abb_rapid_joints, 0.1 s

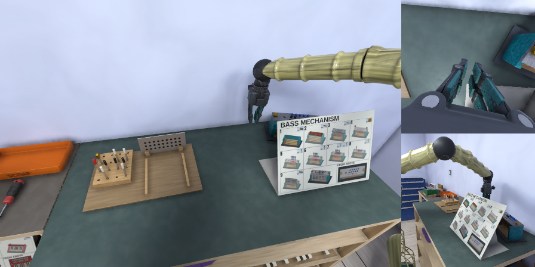R joints 116 41 48 86 -67 -70 40, 844 -324 156, -1 1 -100, -13 -99 -1, 15. Torso joints 686. Base. Head -5 41. Camera 134 -9 693, 75 -7 -65, -9 -100 0
MoveAbsJ [116.2,41.4,48.5,85.6,-66.5,-69.9,40.0], vmax, fine, tool0;
g_MoveTo 15.0;
Set_torso [685.7];
Set_base [0.0,0.0,0.0];
Set_head [-5.2,40.8];

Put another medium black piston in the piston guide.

MoveAbsJ [116.5,38.5,49.1,89.1,-66.3,-68.5,44.9], vmax, fine, tool0;
